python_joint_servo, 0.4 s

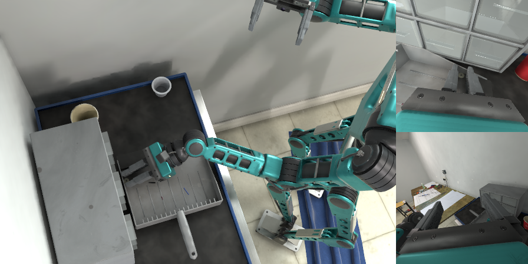R joints 70 -6 -21 93 -91 77 -13, 395 125 475, -15 98 -9, 99 15 -6, 94. L joints 22 -1 15 84 128 51 48, 579 453 22, 57 73 -37, 79 -61 0, 22. Torso joints 201. Camera 359 765 1373, 8 -36 -93, -89 -45 10
right.servo_j([1.223, -0.112, -0.364, 1.621, -1.581, 1.345, -0.234])
right.gripper.move(0.094)
left.servo_j([0.383, -0.021, 0.267, 1.465, 2.232, 0.892, 0.831])
left.gripper.move(0.022)
torso.move(0.201)

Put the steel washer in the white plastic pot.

right.servo_j([1.224, -0.113, -0.365, 1.620, -1.581, 1.345, -0.235])
left.servo_j([0.384, -0.019, 0.270, 1.456, 2.235, 0.886, 0.833])
left.gripper.move(0.019)
